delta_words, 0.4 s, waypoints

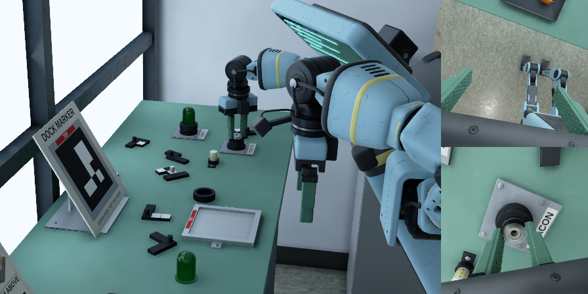R 77 797 2110, 0 100 1, 90 -1 44, 30. L 159 529 1101, 0 100 0, 6 0 100, 110. Base. Camera 849, 1 37 93, 100 -3 0

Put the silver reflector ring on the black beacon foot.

R down 2 away 1 open 16 L right 0 B500500500
